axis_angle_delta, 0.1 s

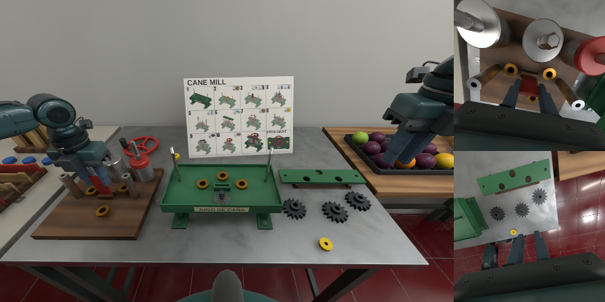R 384 -337 211, 0 0 -100, -1 -100 0, 21. L 449 358 69, 0 0 -100, 0 -100 0, 35. Base. Head 0 38. Camera 116 0 433, 79 0 -61, 0 -100 0

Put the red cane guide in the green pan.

right position: 0.0 0.0 0.0
left position: 0.0 -0.2 2.6; gripper: 0.0
base: 0.0 0.0 0.0
head: -0.1 0.0
